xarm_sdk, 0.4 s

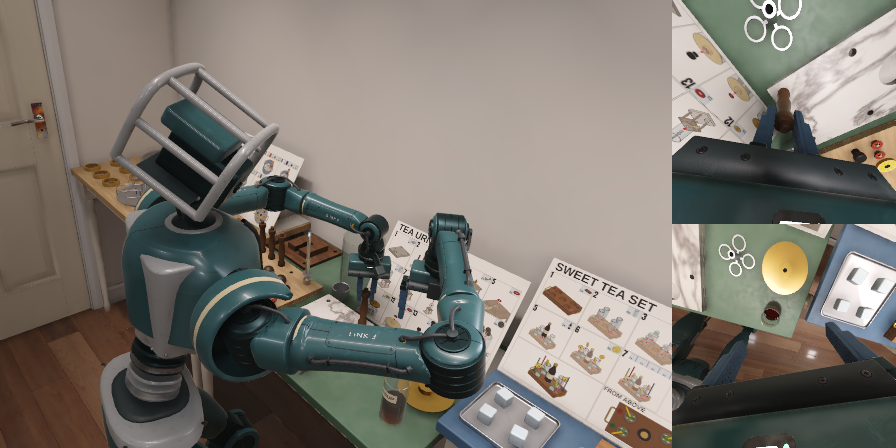R 439 -233 285, 0 1 -100, 67 -74 0, 110. L 506 76 123, -1 0 -100, -84 54 0, 23. Base. Camera -192 -808 907, 49 74 -45, 85 -52 7
right.set_servo_cartesian([438.7, -233.1, 285.4, -179.9, -0.4, 42.2])
right.set_gripper_position(850)
left.set_servo_cartesian([505.6, 75.8, 123.2, 179.7, -0.2, -122.8])
left.set_gripper_position(181)
base.move(0.0, 0.0, 0.0)

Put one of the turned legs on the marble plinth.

right.set_servo_cartesian([439.1, -232.9, 285.4, -179.9, -0.4, 42.2])
left.set_servo_cartesian([505.5, 75.8, 122.2, 179.7, -0.2, -122.8])
left.set_gripper_position(351)
